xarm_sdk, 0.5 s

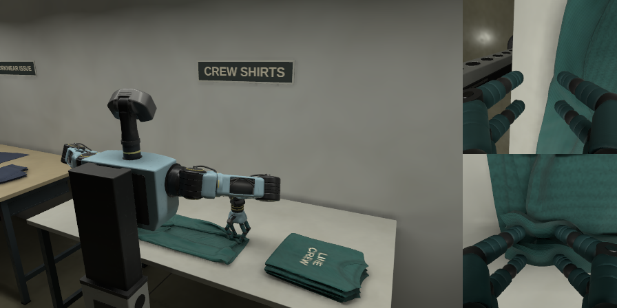R 431 -246 31, 1 0 -100, 6 100 0, 30, tips 18 -23 131, 19 23 131, -19 23 131, -19 -23 131. L 265 212 130, -31 0 -95, 95 8 -30, 34, tips 19 26 131, 19 -25 131, -19 -25 131, -19 25 131. Base. Camera -840 -786 865, 87 39 -30, 40 -92 -2
right.set_servo_cartesian([430.5, -245.9, 31.4, -179.9, 0.3, 176.8])
right.set_gripper_position(227)
right.move_thumb(18.4, -22.7, 131.2)
right.move_index(18.6, 23.3, 131.1)
right.move_middle(-18.6, 23.0, 131.2)
right.move_ring(-18.6, -23.2, 131.2)
left.set_servo_cartesian([264.5, 211.6, 129.9, -162.2, -1.4, 94.3])
left.set_gripper_position(261)
left.move_thumb(18.7, 25.6, 131.4)
left.move_index(18.6, -24.9, 131.4)
left.move_middle(-18.6, -25.1, 131.3)
left.move_ring(-18.6, 25.2, 131.1)
base.move(0.0, 0.0, 0.0)

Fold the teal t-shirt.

right.set_servo_cartesian([387.3, -244.0, 47.0, -179.9, 0.0, 176.8])
right.set_gripper_position(249)
right.move_thumb(18.4, -24.9, 131.3)
right.move_index(18.6, 24.3, 131.1)
right.move_middle(-18.6, 24.0, 131.2)
right.move_ring(-18.6, -24.2, 131.2)
left.set_servo_cartesian([264.6, 211.5, 129.9, -162.3, -1.4, 94.3])
left.set_gripper_position(262)
left.move_thumb(18.7, 25.3, 131.3)
left.move_index(18.6, -25.0, 131.4)
left.move_ring(-18.6, 25.3, 131.1)
base.move(-0.2, 0.0, 0.0)
